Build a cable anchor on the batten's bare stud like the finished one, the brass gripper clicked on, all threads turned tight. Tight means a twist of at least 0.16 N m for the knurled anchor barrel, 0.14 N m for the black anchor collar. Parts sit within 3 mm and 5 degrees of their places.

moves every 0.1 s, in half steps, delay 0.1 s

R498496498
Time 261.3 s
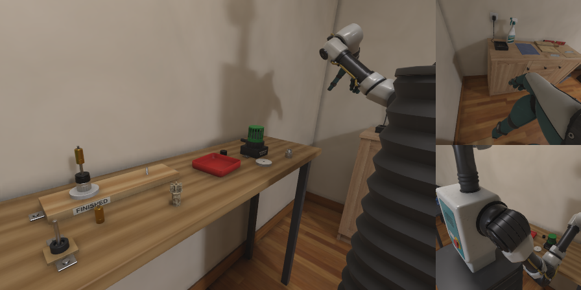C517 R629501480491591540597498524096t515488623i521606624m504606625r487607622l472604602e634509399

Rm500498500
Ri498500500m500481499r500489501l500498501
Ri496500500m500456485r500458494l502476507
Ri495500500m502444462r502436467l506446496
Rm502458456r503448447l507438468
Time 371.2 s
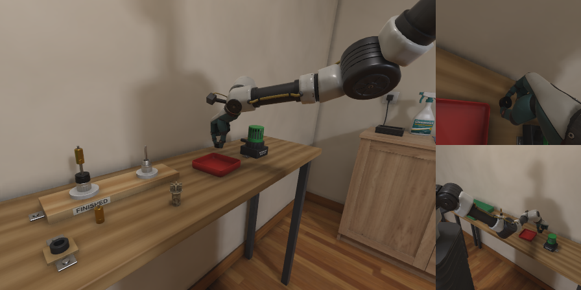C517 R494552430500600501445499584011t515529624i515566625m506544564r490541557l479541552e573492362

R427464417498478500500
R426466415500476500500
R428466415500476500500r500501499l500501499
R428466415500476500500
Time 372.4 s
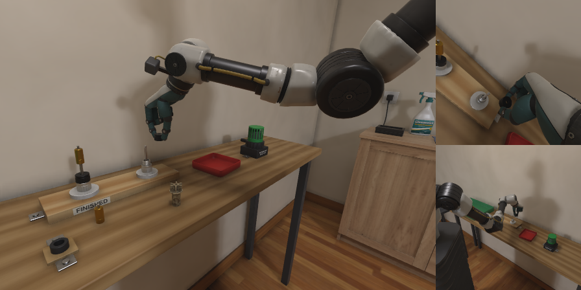C517 R454536386500600500416500555011t516529624i515566625m506545563r490542556l478542551e548499340

R478504470500494500500
R487506481
hold
hold
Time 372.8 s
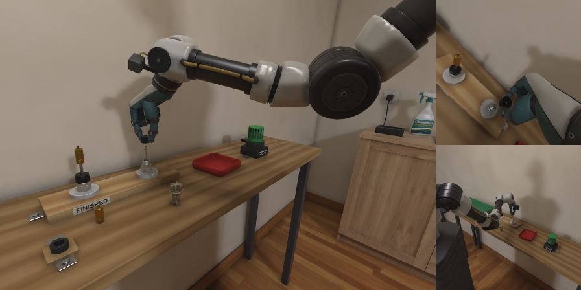C517 R450537380500600500414500552011t516529624i515566625m506545563r490542556l478542551e544499337

hold
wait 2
R502498498t500509498
R504498500
hold
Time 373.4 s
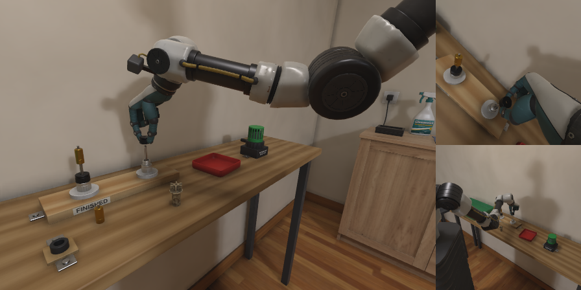C517 R450537381500600500414500552011t515529624i515566625m506545563r490542556l478542551e545499337

hold
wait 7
R500500496
R500504494
R500508494
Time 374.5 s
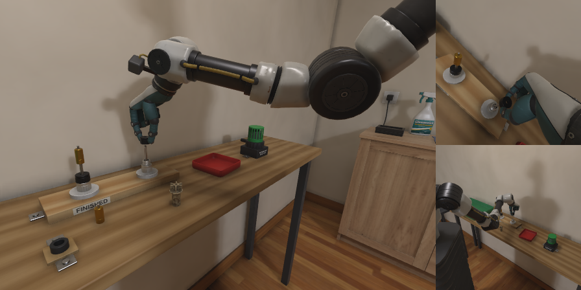C517 R450538380500600500414500552011t515529624i515566625m506545563r490542556l478542551e545499337

R502508496
R502508498
R502508498
R502508498
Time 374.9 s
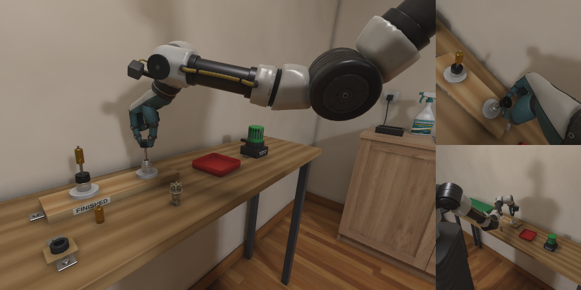C517 R450540380500600500414500552011t515529624i515566625m506545563r490542556l478542551e545499336

R502508498
R502508498
R502506498
R502506498
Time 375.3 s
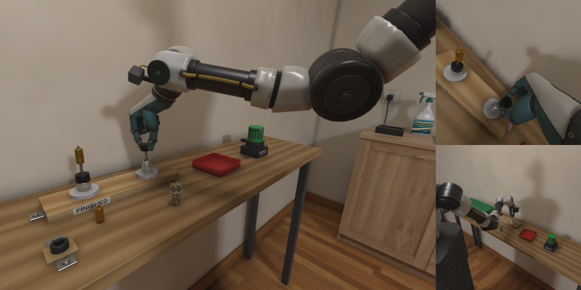C517 R450543380500600500414500552011t515529624i515566625m506545563r490542556l478542551e545499336

R502506498
R502508498
R500508498
R502508498
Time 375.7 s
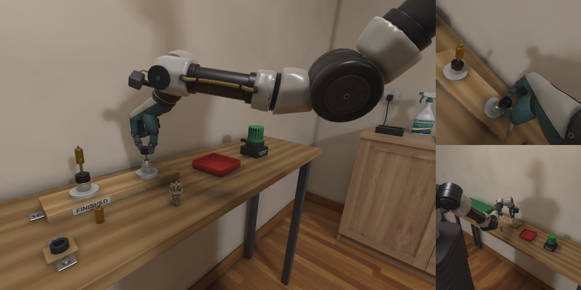C517 R450545380500600500414500552011t515529624i515566625m506545563r490542556l478542551e545500335

R502506498
R502506498
R500506496
R500506496
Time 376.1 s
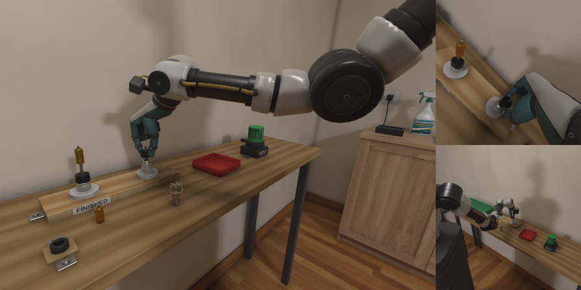C517 R450547380500600500414500552011t515529624i515566625m506545563r490542556l478542551e544500335

R502508498
R502506498
R502504498
R502502498
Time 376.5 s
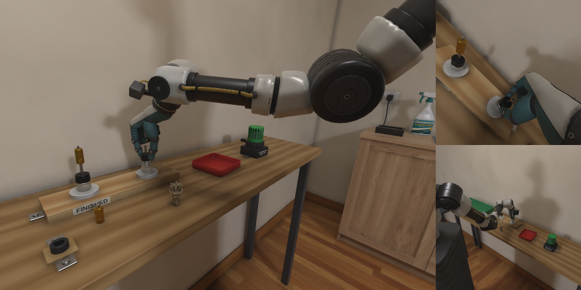C517 R450549380500600500414500552011t515529624i515566625m506545563r490542556l478542551e544500334

R502504498
R502504498
R502502498
R502500498
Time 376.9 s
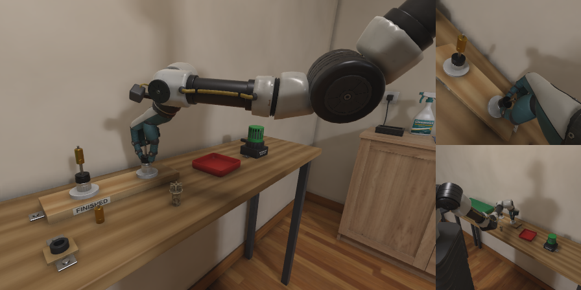C517 R450551380500600500414500552011t515529624i515566625m506545563r490542556l478542551e544500334

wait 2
Rt501510498i502490498
Rt500501499i500499499m500500502r500500501l500500501
Rt500495500i500505500m500500503r500499502l500499502
Rt496496500i503504500r500499503
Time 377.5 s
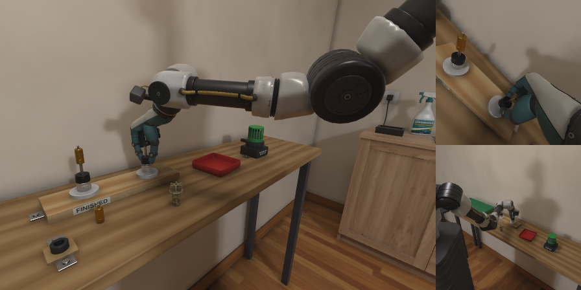C517 R450551380500600500414500552012t515528624i515566625m506544564r490542557l478542551e544500334

Rt490499500i509501500m500500502l501499502
Rt485504500i514496500m500500502r500500502
Rt486507500i514493500r500500502l501500502
Rt493508500i507492500m500500502
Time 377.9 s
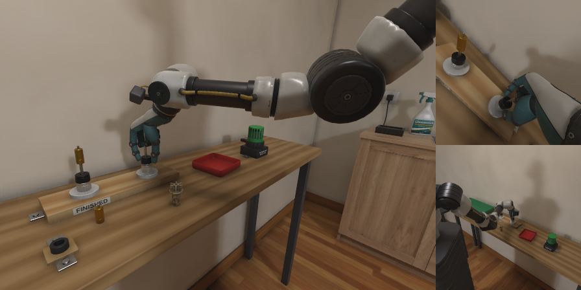C517 R450551380500600500414500552014t503527624i526567625m506544567r490541559l478541554e544500334

Rt502510500i500491499l500500501
Rt508512499i494489497r500500501
Rt509511499i493489497m500500501
Rt510506500i495493498
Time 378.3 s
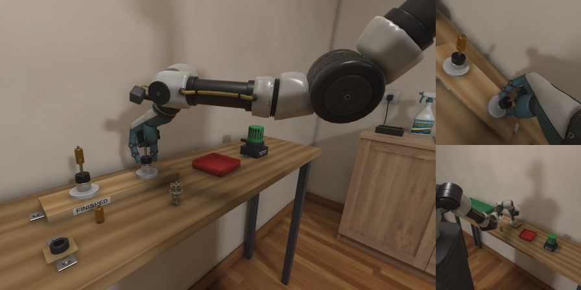C517 R450551380500600500414500552001t500536624i529559625m506544568r490541561l478541555e544500334

Ri495493498l500500501
Rt511506499i495493497r500500501
Rt511507498i494493497m500500501
Rt512508497i494493496
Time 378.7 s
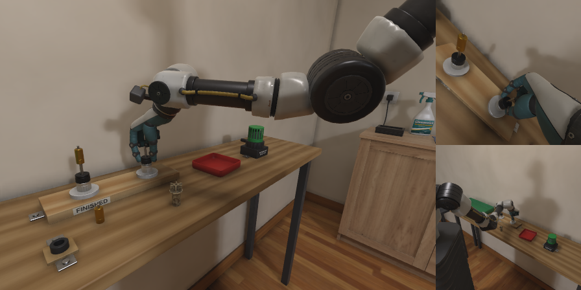C517 R450551380500600500414500552005t503533625i526561626m506544569r490541562l478541556e544500334

Rt512509497i494492497
Rt511510497i494491497
Rt509511497
Rt508512497
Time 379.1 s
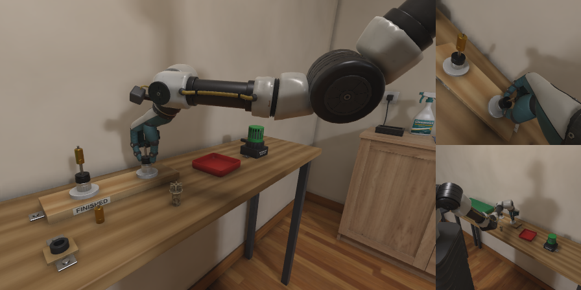C517 R450551380500600500414500552010t512529625i518565626m506544570r490541562l478541556e544500334

Rt502498500i498503500
Rt501495500i499505500
Rt499495499i501505499
Rt493498499i506502499
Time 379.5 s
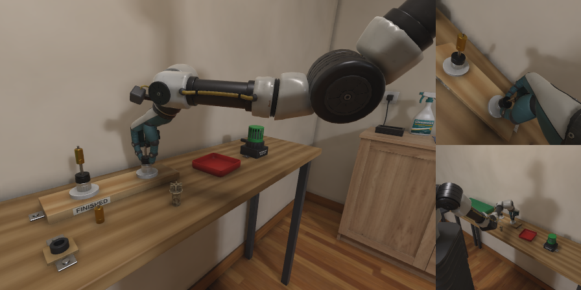C517 R450551380500600500414500552015t514526625i515568626m506544570r490541562l478541556e544500334

Rt487503500i512497500
Rt485507500i514493501
Rt490509500i510492500
Rt498510499i502491499
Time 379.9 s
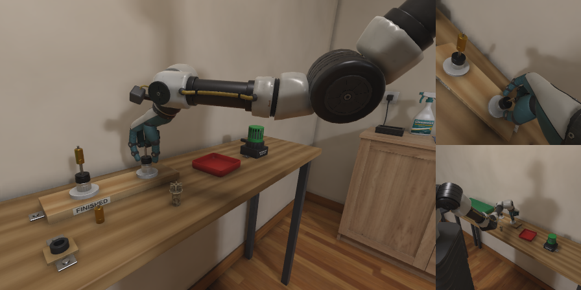C517 R450551380500600500414500552011t500528625i529565626m506544570r490541562l478541556e544500334

Rt506511499i496490498
Rt509511499i494489497
Rt510506500i495493498
Rt510506500
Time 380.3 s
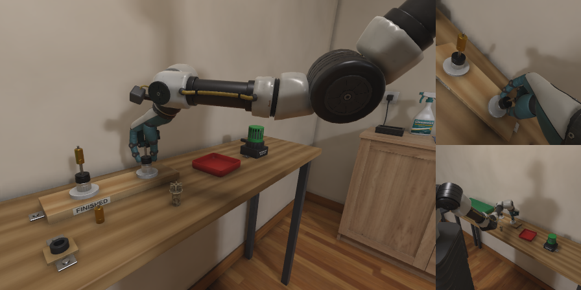C517 R450551380500600500414500552001t500536624i529559625m506544570r490541562l478541556e544500334

Rt511506499i495494497
Rt511507498i495493497
Rt511507498i493493497
Rt511508497i493492497
